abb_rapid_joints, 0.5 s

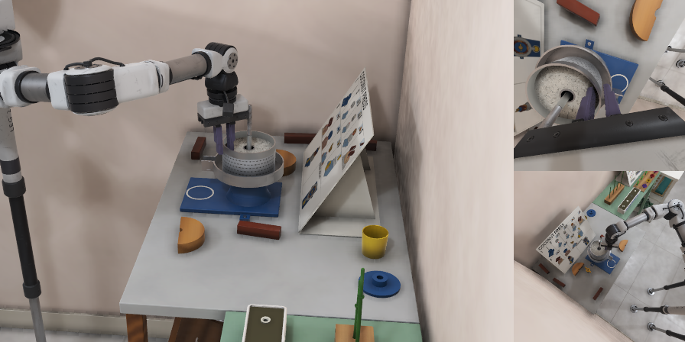R joints 27 104 -93 103 -80 82 121, 700 217 157, 4 2 -100, -71 -70 -4, 17. Torso joints 649. Base. Camera 1325 -1296 961, -30 83 -47, 94 35 2
MoveAbsJ [26.7,103.5,-93.3,103.4,-79.5,82.3,121.2], vmax, fine, tool0;
g_MoveTo 16.9;
Set_torso [648.7];
Set_base [0.0,0.0,0.0];

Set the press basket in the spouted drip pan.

MoveAbsJ [27.1,104.7,-91.8,103.5,-78.2,83.2,121.0], vmax, fine, tool0;
